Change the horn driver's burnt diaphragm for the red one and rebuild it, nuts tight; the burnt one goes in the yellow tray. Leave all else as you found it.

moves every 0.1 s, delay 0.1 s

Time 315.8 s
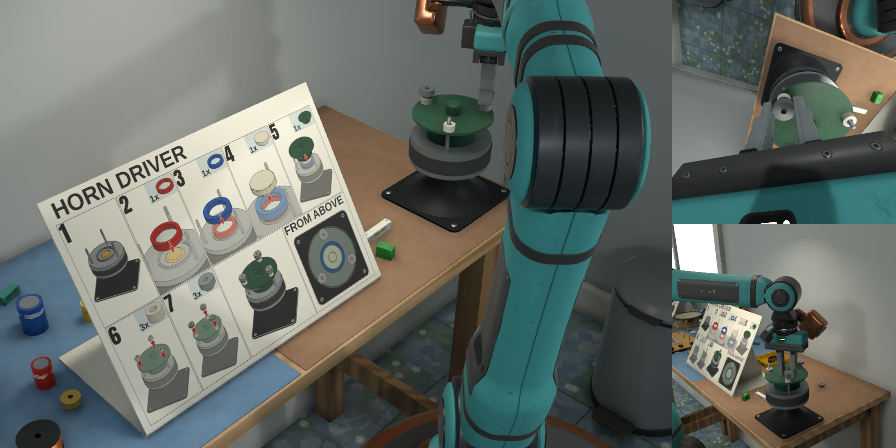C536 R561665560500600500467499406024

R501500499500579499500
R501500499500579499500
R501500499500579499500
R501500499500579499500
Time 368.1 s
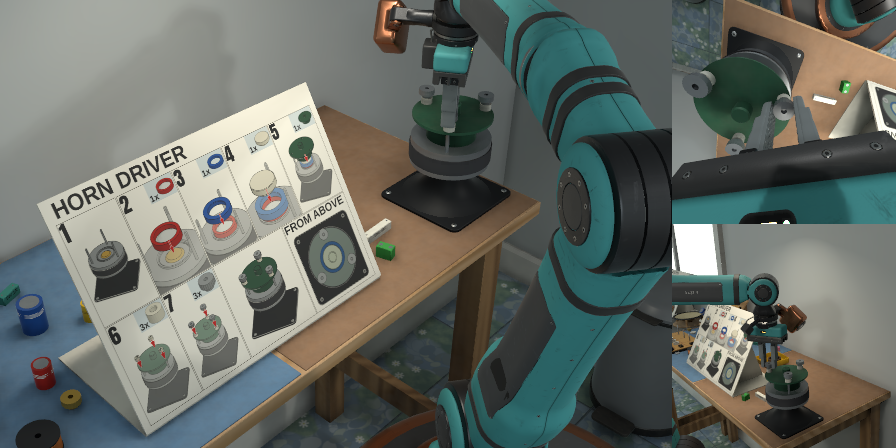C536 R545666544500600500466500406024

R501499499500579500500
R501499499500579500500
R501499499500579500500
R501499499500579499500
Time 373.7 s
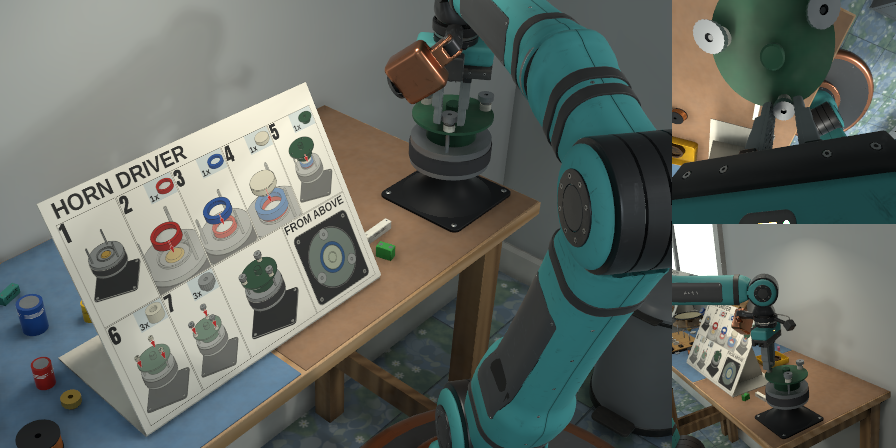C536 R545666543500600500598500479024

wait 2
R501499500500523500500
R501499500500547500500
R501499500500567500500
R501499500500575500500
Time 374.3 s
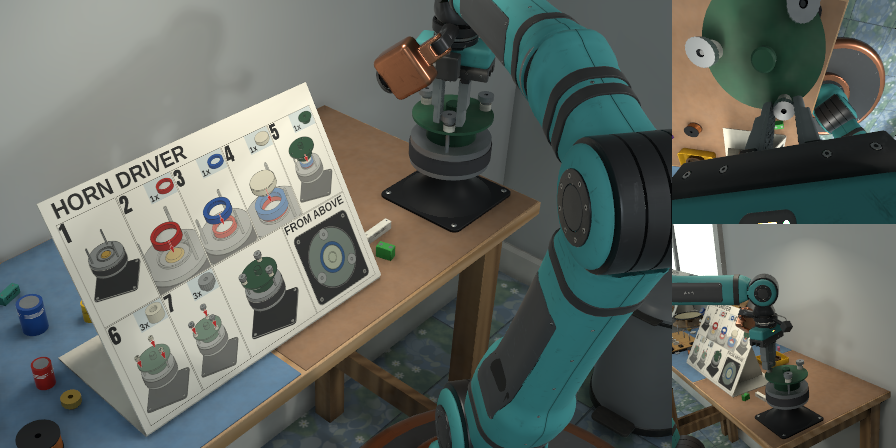C536 R545666544500600500589500454024

R501499500500577500500
R501499499500578499500
R501499499500579499500
R501499499500579499500
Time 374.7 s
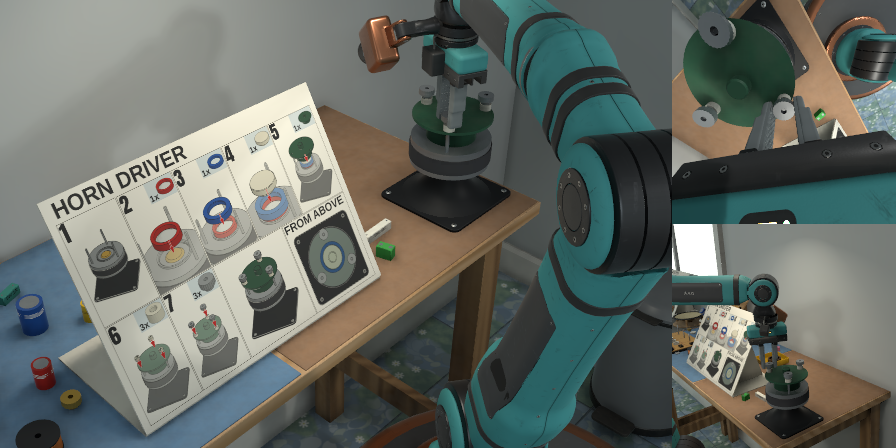C536 R545666544500600500528500404024

R502499499500579499500
R502499499500579500500
R502499499500579500500
R501499499500579500500
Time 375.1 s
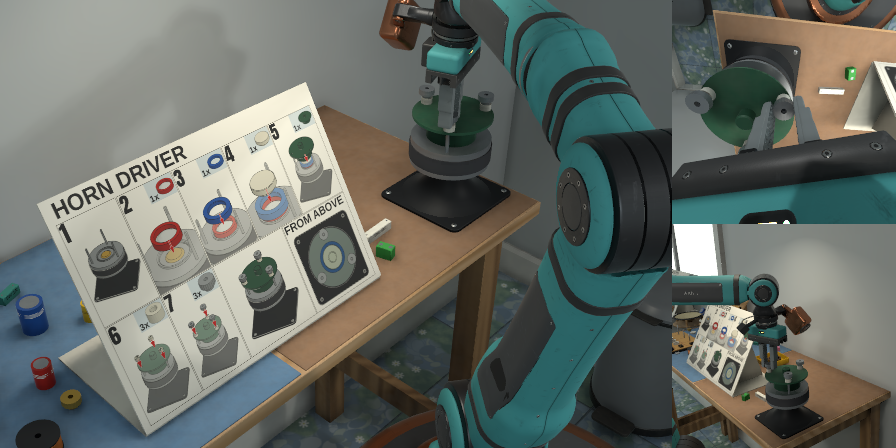C536 R545666544500600500439499421024

R501499499500579499500
R501499499500579499500
R501499499500579500500
R501499499500579500500
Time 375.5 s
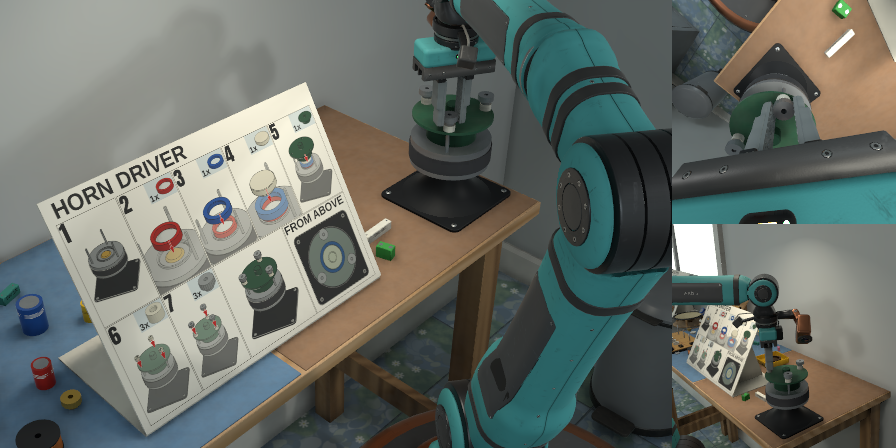C536 R545666544499600500402499483024

R501499499500579500500
R501499499500579500500
R501499499500578500500
R501499499500578500500
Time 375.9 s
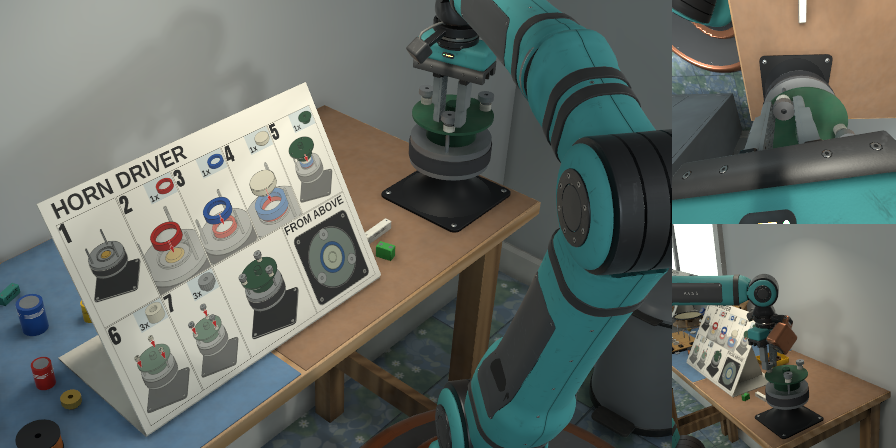C536 R545666544499600500421499562024

R501499499500578500500
R500499499500578500500
R500499499500578500500
R500499499500579500500
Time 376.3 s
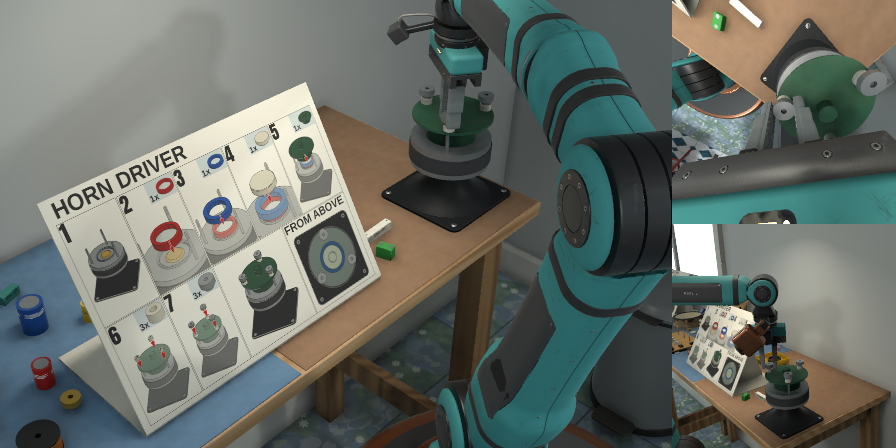C536 R545666544500600500493500600024

R500499499500579500500
R500499499500576500500
R500499499500561500500
R501499499500542500510
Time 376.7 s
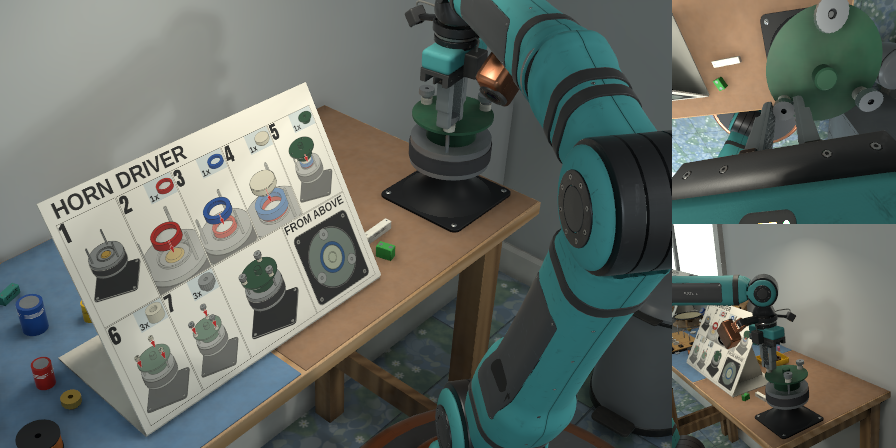C536 R545666544500600500574500567024

R501499500500524500500
hold
hold
R500499499500497500500
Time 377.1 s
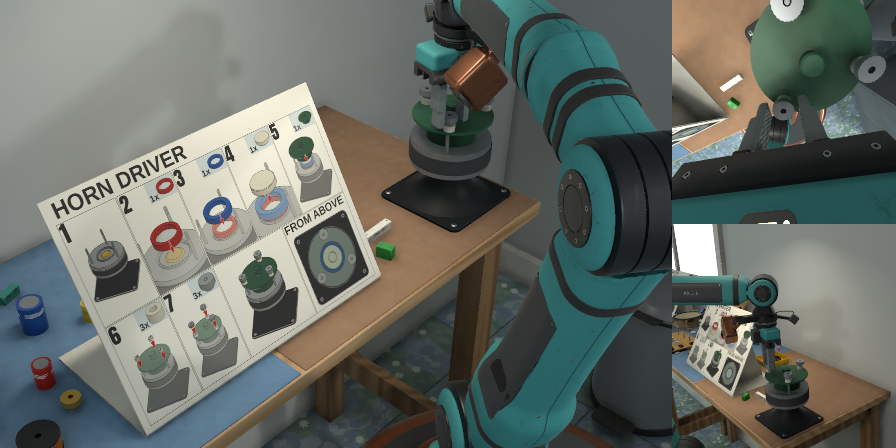C536 R545666544500600500586500551034

R500499499500478500500
R500499499500456500500
R500500500500439500500
R501500500500430500500
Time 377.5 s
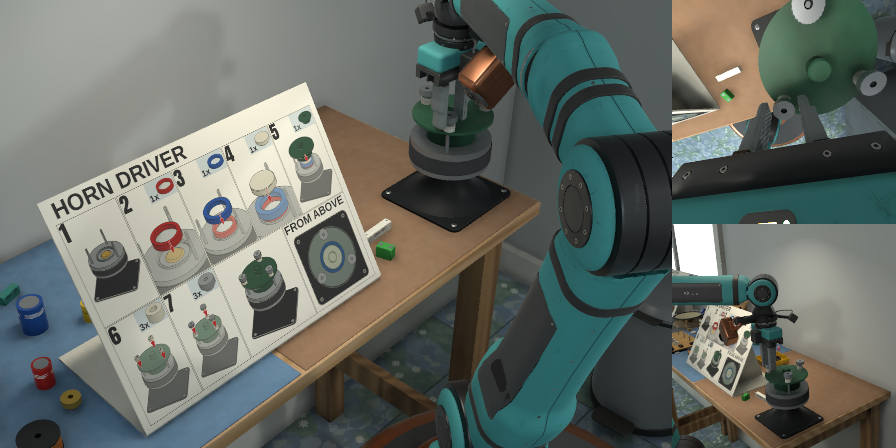C536 R545666543500600500571500571034

R501500500500427500500
R501499499500426500500
R500499499500426500500
R500499499500426500500
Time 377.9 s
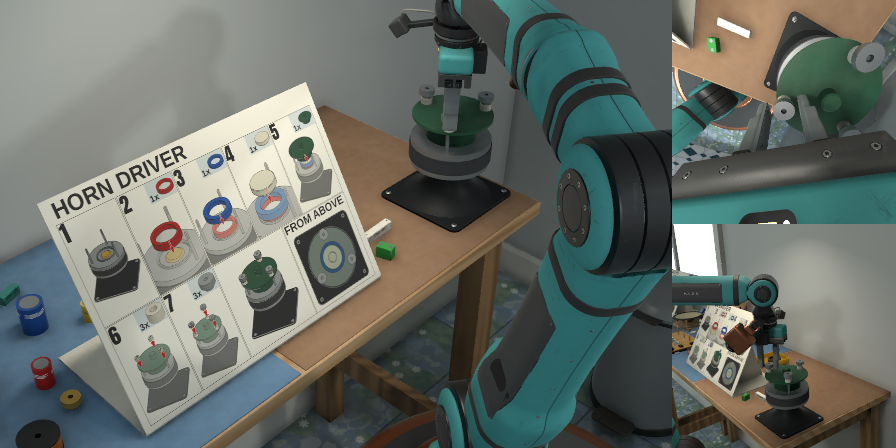C536 R545666544500600500502500600034

R500499500500426500500
R501499500500426500500
R501499500501426500500
R501499499501426500500
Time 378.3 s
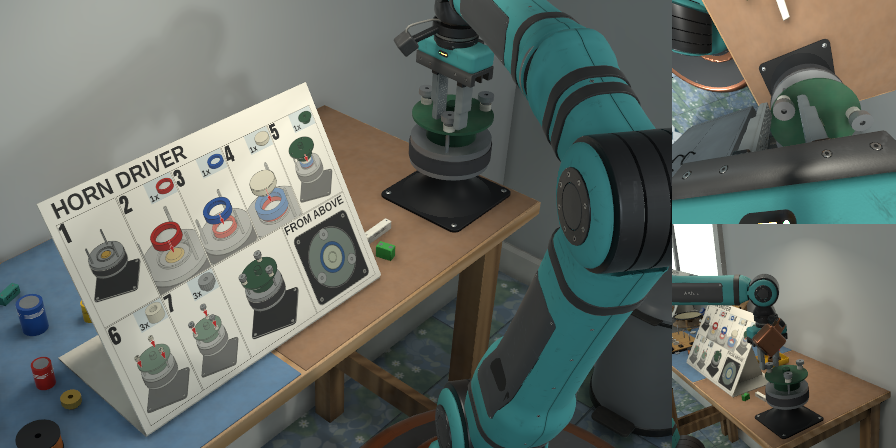C536 R545666544500600499423500564034

R500499499501426500500
R500499499500426500500
R500499499500426500500
R501499499500426500500
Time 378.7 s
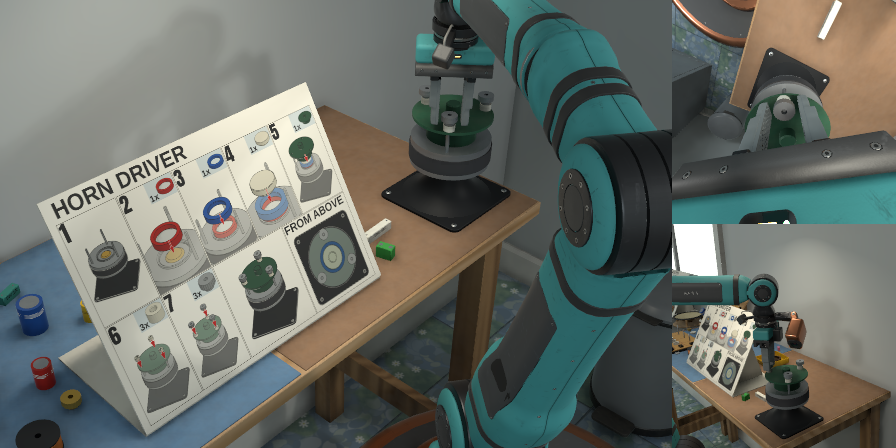C536 R545666544500600500400500500034

R501500499500426501500
R501500500500425501500
R501500500499425500500
R501499500500426500500
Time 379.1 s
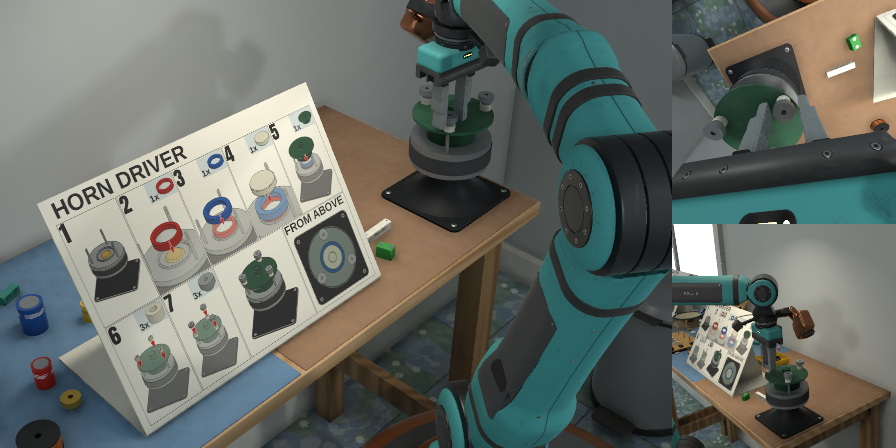C536 R545666543500600500430500429034

R500499500500426500500
R500499499500429501500
R500499499499442500500
R501499499499459500500
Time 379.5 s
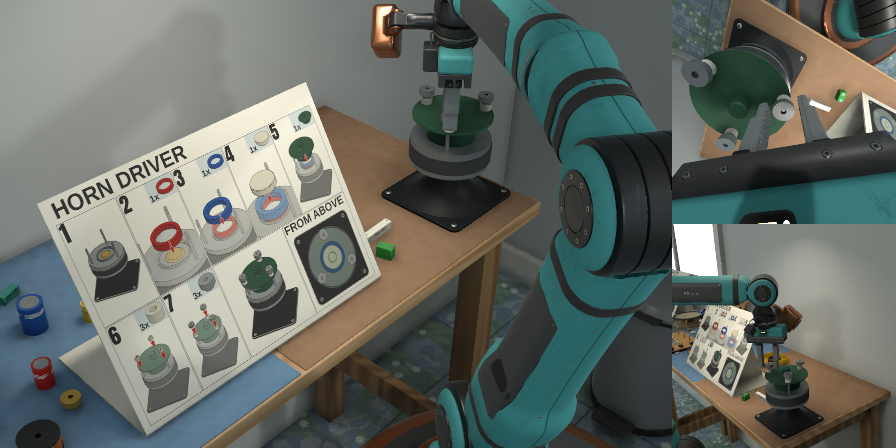C536 R545666543500600500500500400034

R501499500499477500500
hold
hold
R500500500500499500479
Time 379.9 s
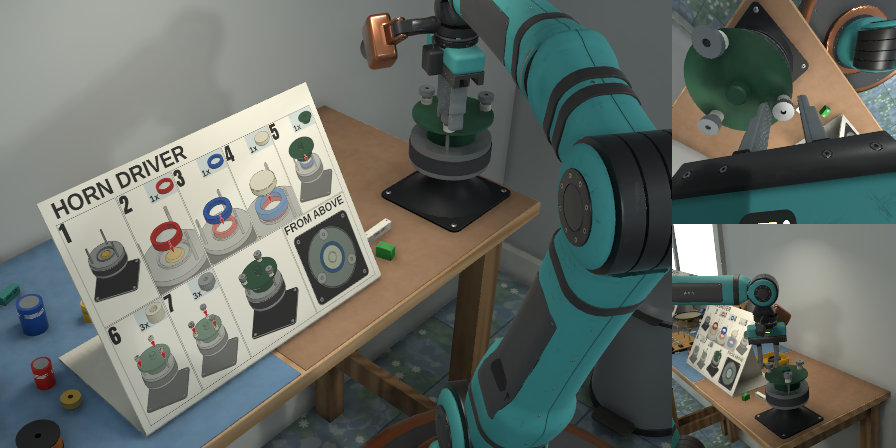C536 R545666544500600500527500404034

hold
hold
R501499499
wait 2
R501499499500522500500
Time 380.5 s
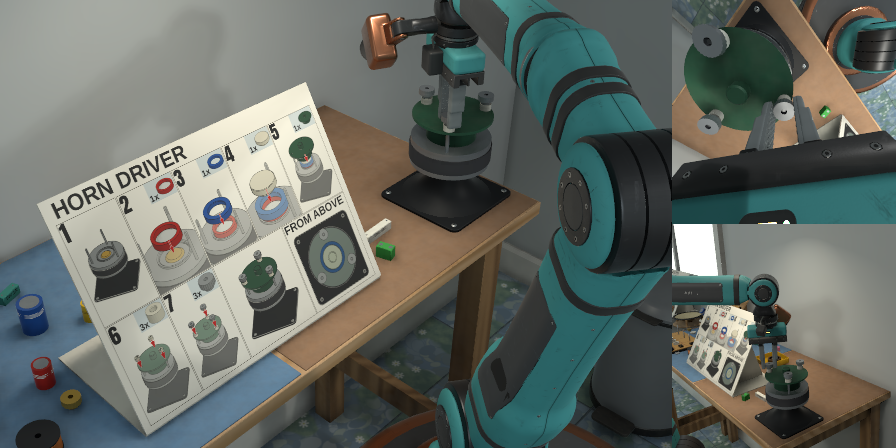C536 R545666544500600500527500404023

R501499499500544500500
R501499499501563500500
R501499499501570500500
R500499499501573500500
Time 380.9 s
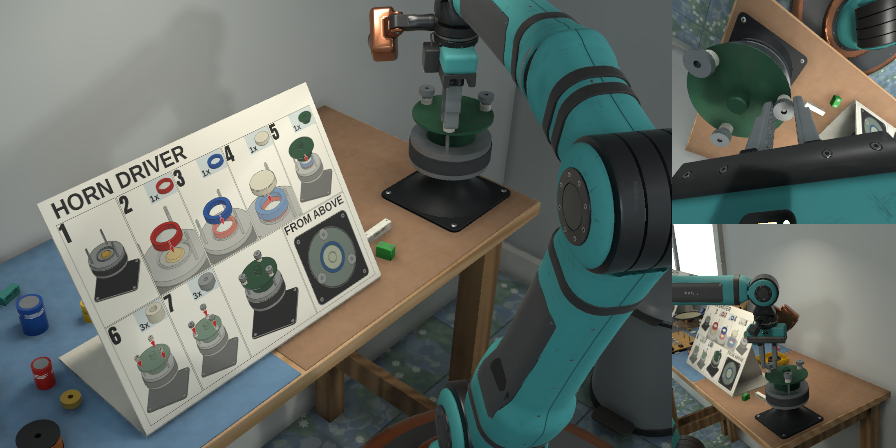C536 R545666544500600499494500400023

R501499499501574500500
R501499499501574500500
R501499499501574500500
R501499499500574499500
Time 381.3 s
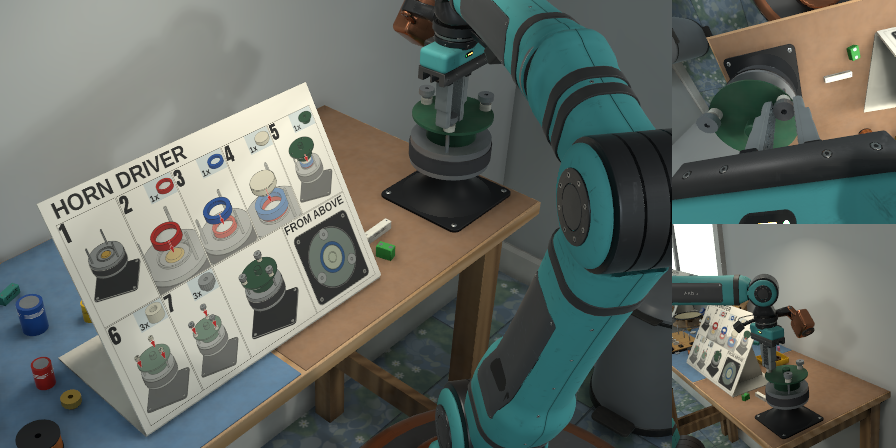C536 R545666544500600500425499434023

R501499499500574499500
R501499499500574499500
R501499499500575499500
R501499499500575499500
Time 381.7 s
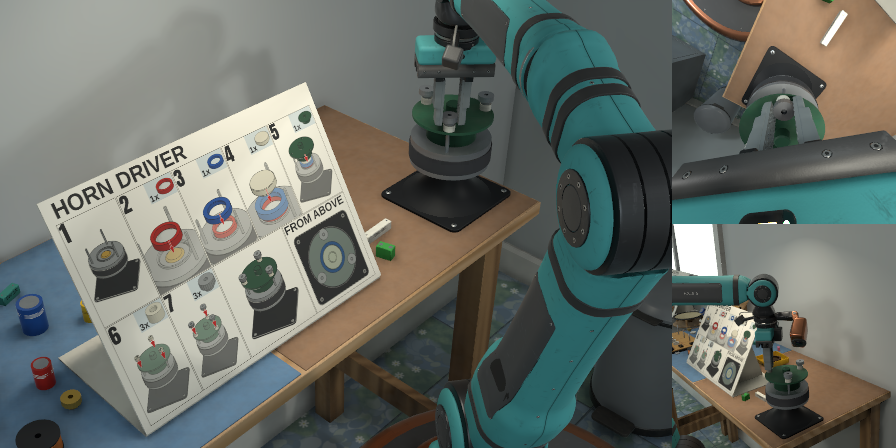C536 R545666544499600500401499516023

R501499499500575499500
R501499499500574500500
R501499499500574500500
R501499499500574500500
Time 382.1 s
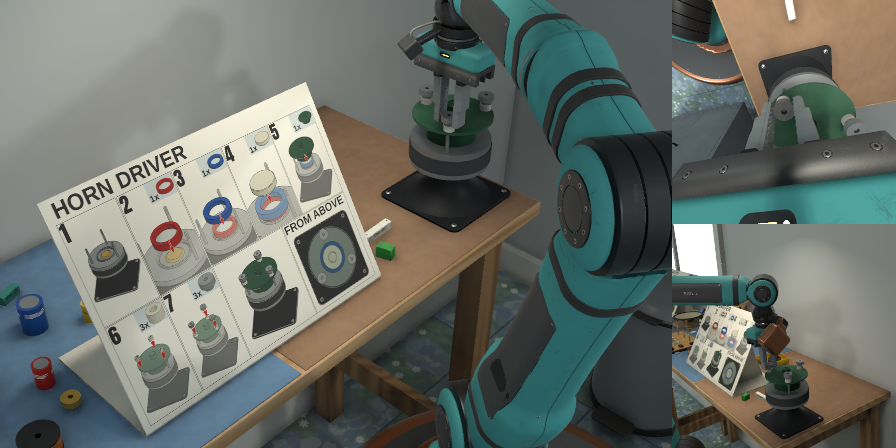C536 R545666544500600500443499582023

R501499499500574500500
R501499499500574500500
R501499499500575500500
R501499499500575500500
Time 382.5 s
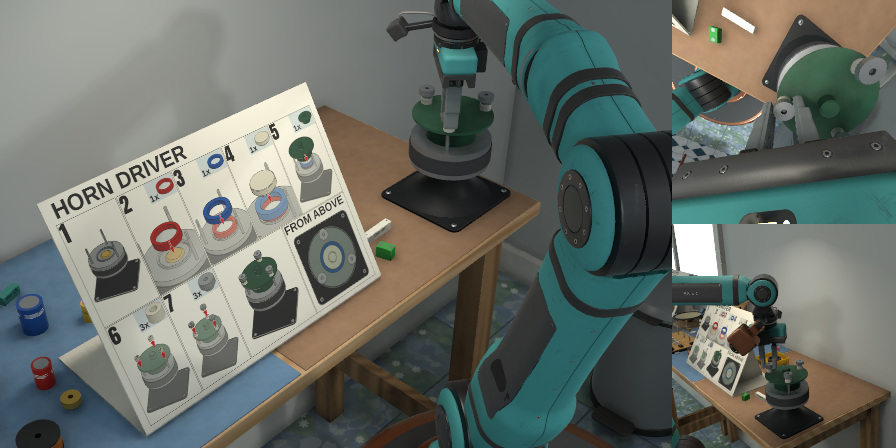C536 R545666544500600500508500600023

R501499499500572500500
R501499499500559500500
R501499499500542500500
R501499499500525500500
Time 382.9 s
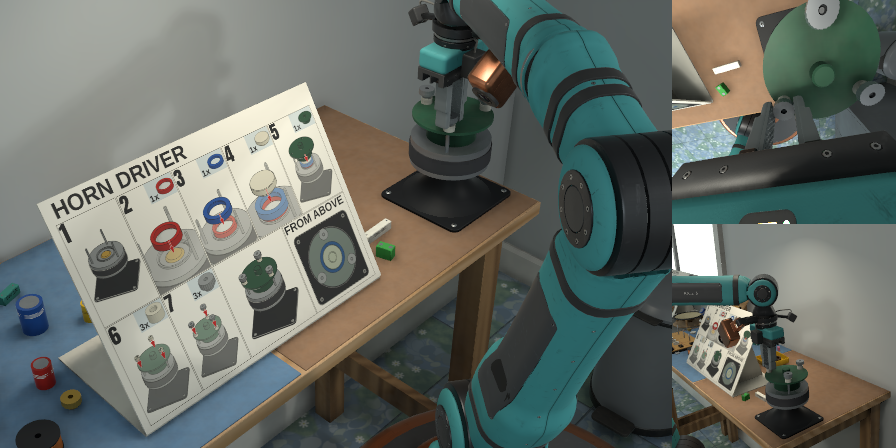C536 R545666544500600500573499568024

hold
hold
hold
hold
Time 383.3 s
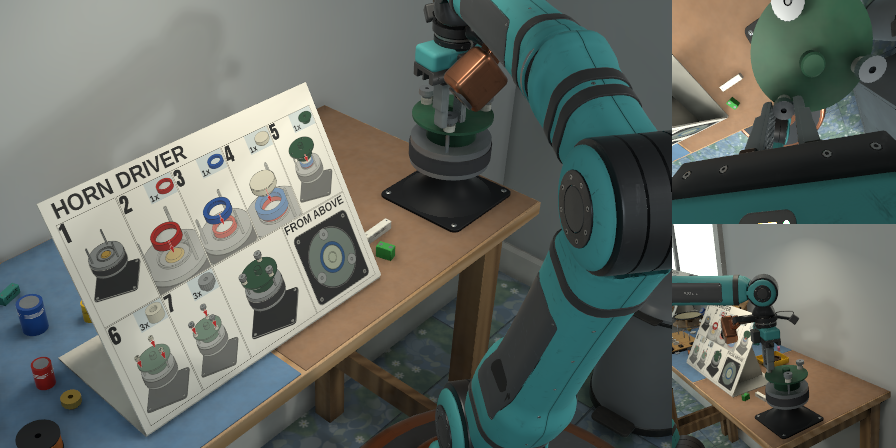C536 R545666543500600500586500551024

hold
R500499500500500500512
hold
hold
hold
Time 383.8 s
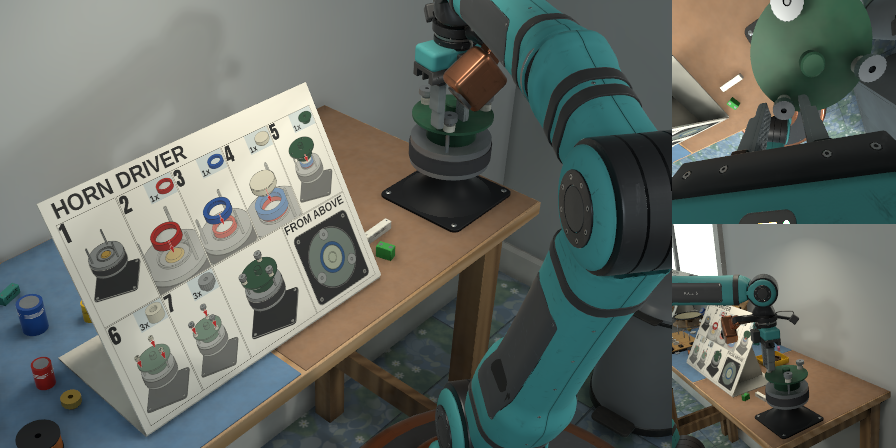C536 R545666544500600500586500551036

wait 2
R501492499
R501485500
R500477501500498500500
R499475504500493500500
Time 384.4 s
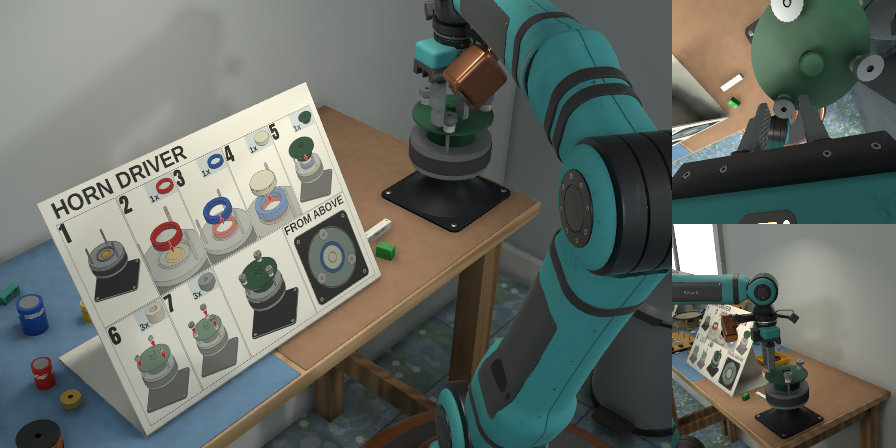C536 R545664544500600500586500551036

R497480511500482500500
R495488520500469500500
R492495530500454500500
R490498537500443500500
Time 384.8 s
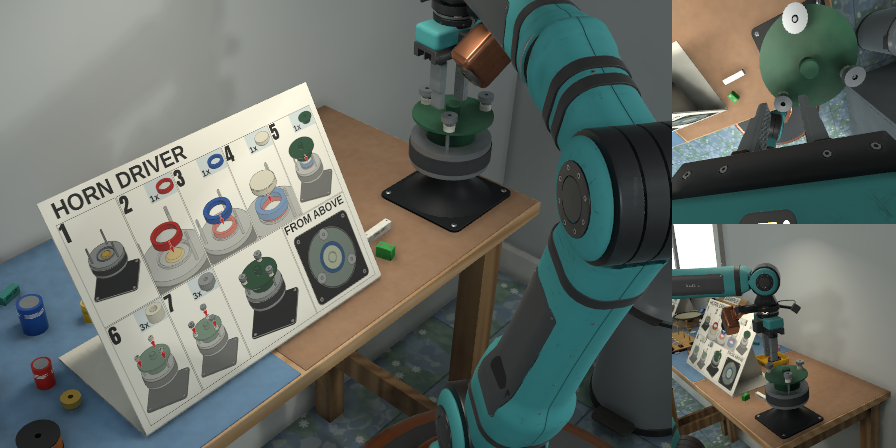C536 R544658546500600500578500563036

R488499541500437500500
R488500541500436500500
R489500536500443500500
R492502528500453500500
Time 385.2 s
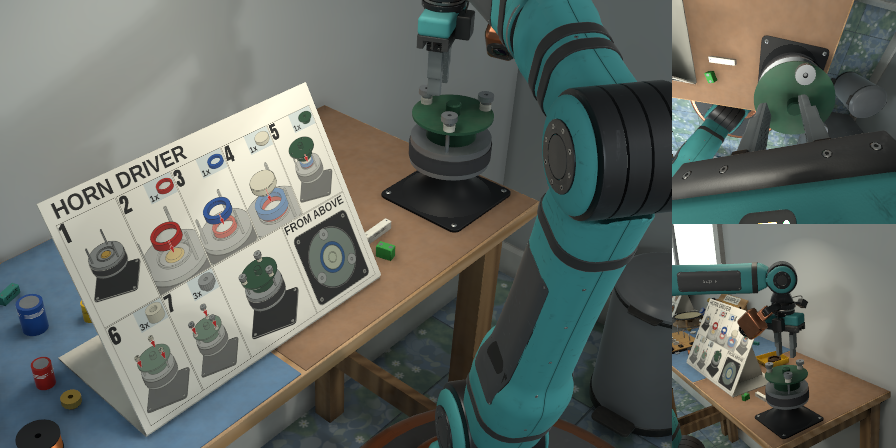C536 R541658558500600500526500596036

R495510518500469500500
R498519510501482500500
R499523504
R500520501
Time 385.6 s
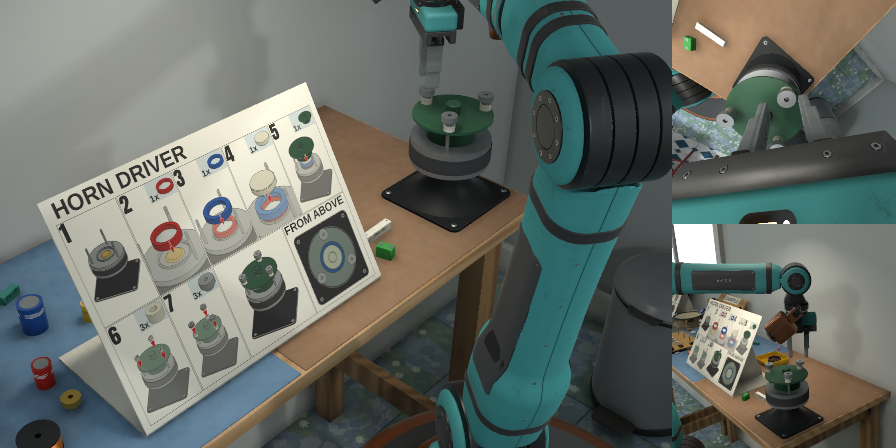C536 R539661566500600500485500599036

R500513500
hold
R500502499500500500500
hold
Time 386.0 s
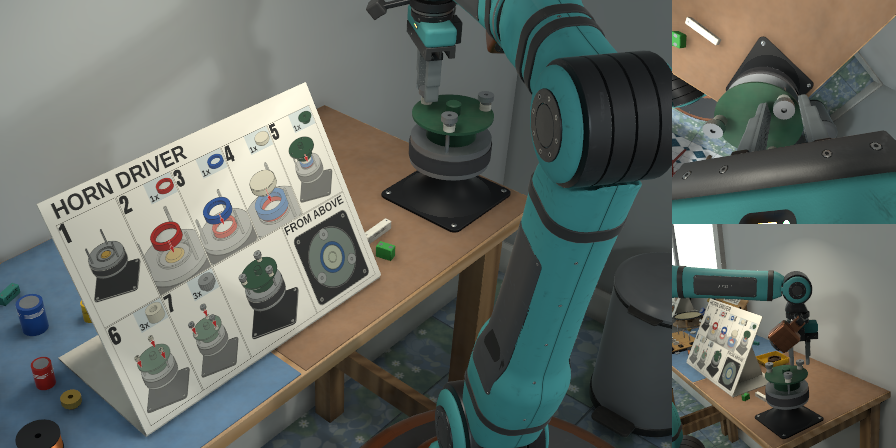C536 R539666566500600500482500598036

hold
R500499499500500500477
hold
hold
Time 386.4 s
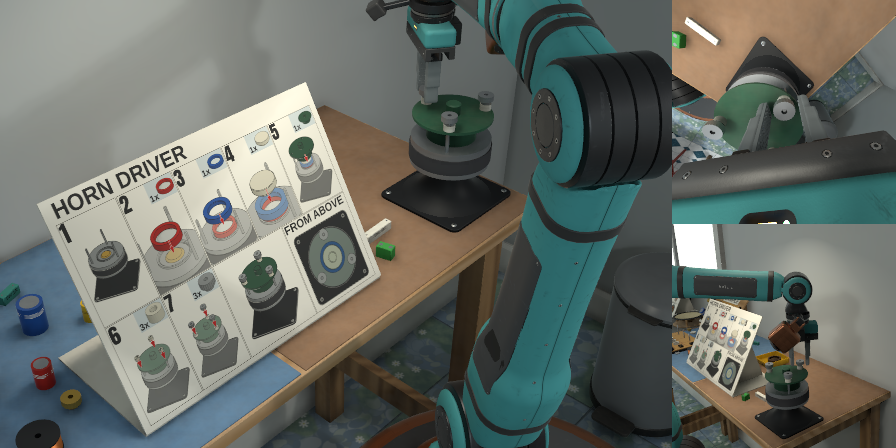C536 R539666566500600500482500598025

R501499499
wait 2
R501499499500523500500
R501499499500546500500
R501499499500566500500
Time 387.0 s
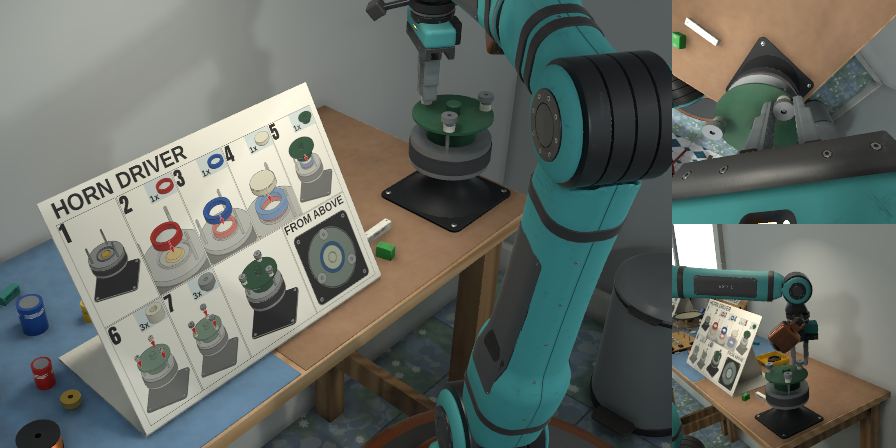C536 R539666566500600500486500599024

R501499499500574500500
R501499499501577500500
R501499499501575500500
R500499499500561500500
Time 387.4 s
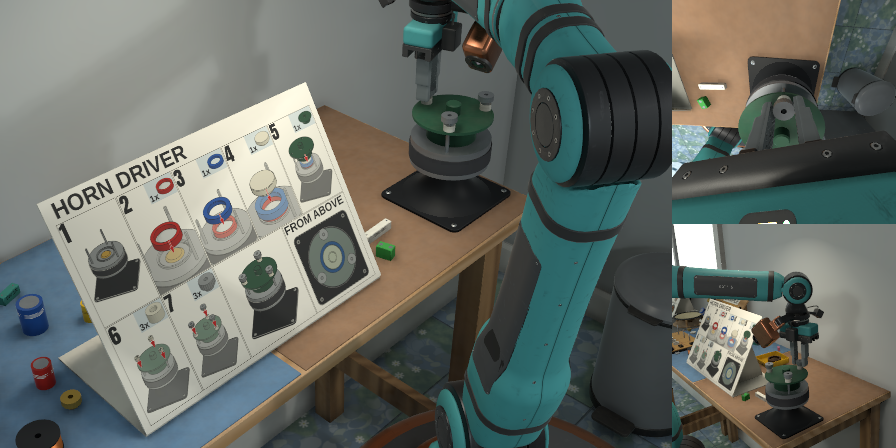C536 R539666566500600500555500584024

R500499500500543501500
R500499500500526501500
hold
R501499499
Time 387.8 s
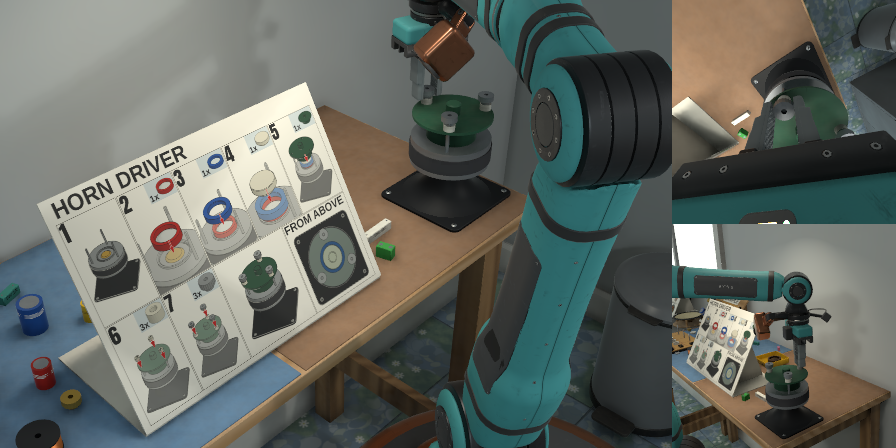C536 R539666566500600500590500544024

hold
hold
hold
R501499499500501500512
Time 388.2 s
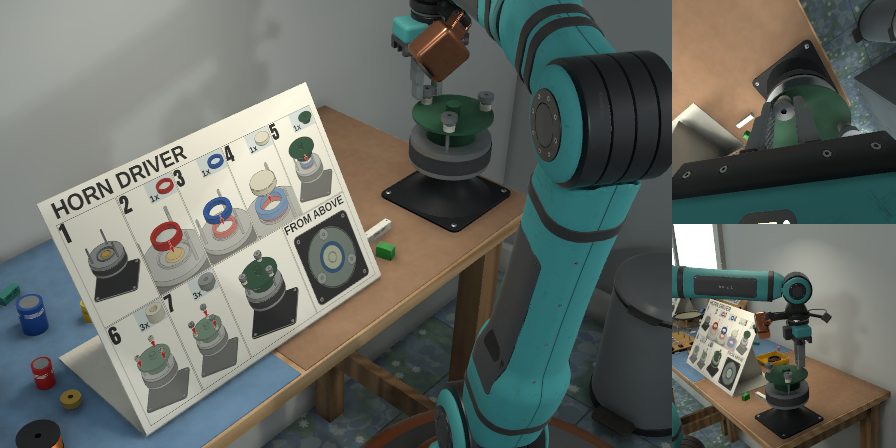C536 R539666566500600500592500539024

hold
hold
hold
R500494499
R500486499
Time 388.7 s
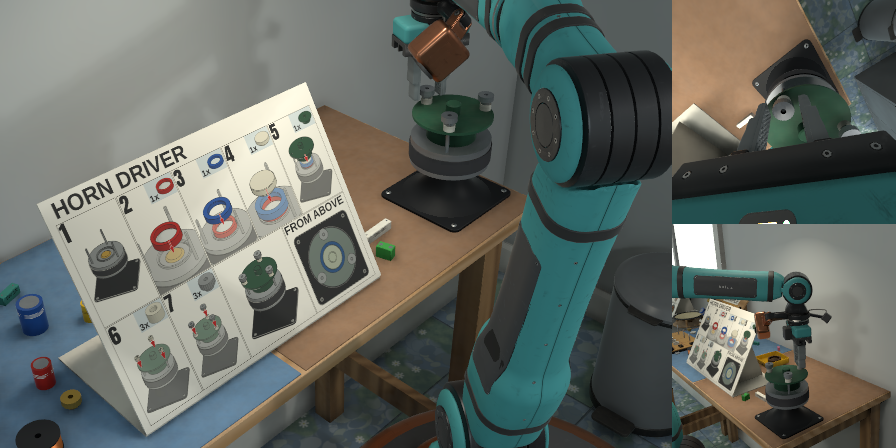C536 R539666566500600500592500539036

R501473497500500500514
R502459494
R504450484500500500536
R506445470
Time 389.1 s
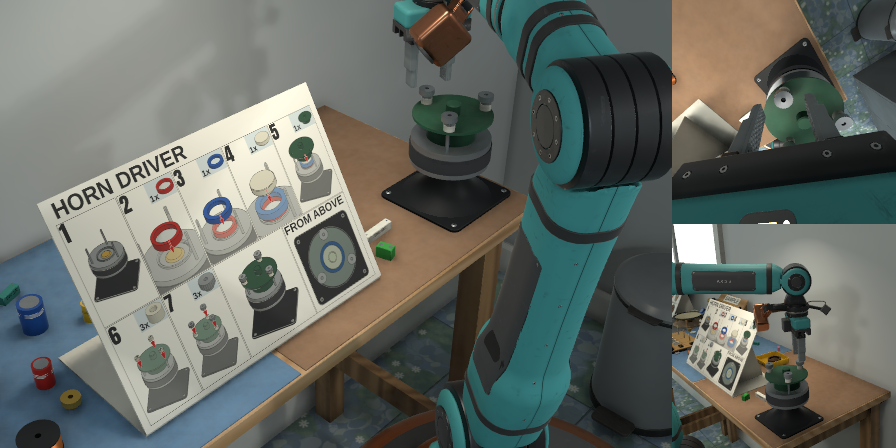C536 R539658565500600500592500539060

R508450459500500500539
R509460452
R508473459
R505486472
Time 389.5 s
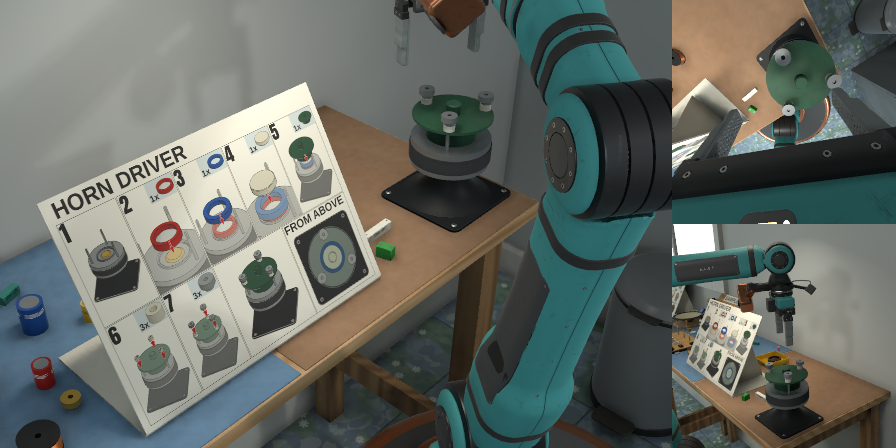C536 R541644554500600500592500539110

R503494486
hold
hold
hold
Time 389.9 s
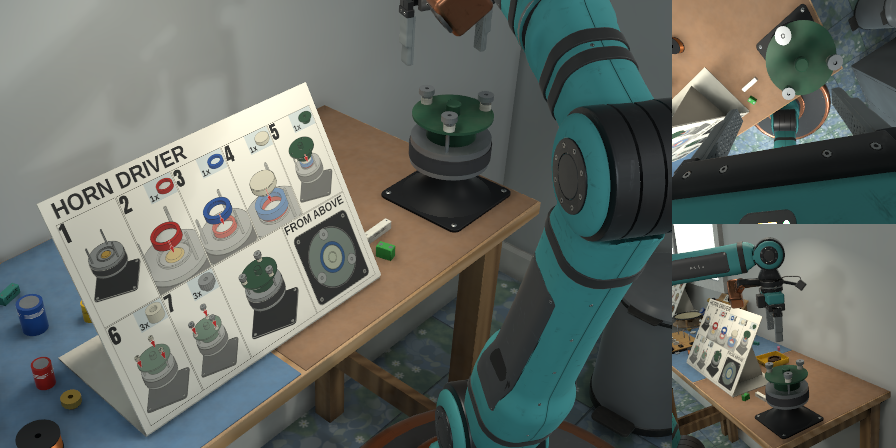C536 R542641549500600500592500539110

hold
hold
hold
hold
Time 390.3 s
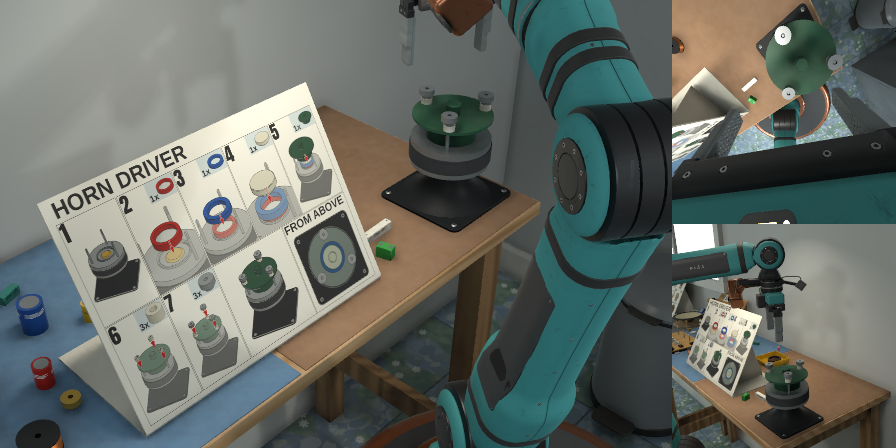C536 R542641549500600500592500539110

hold
hold
hold
hold
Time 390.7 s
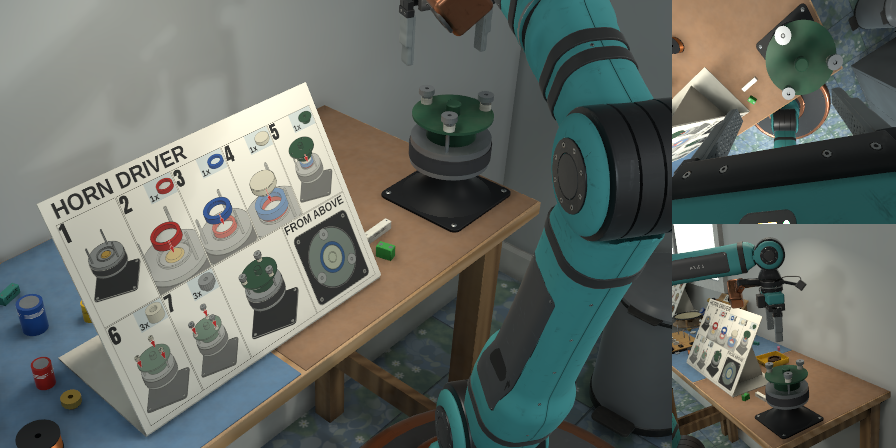C536 R542641549500600500592500539110

done
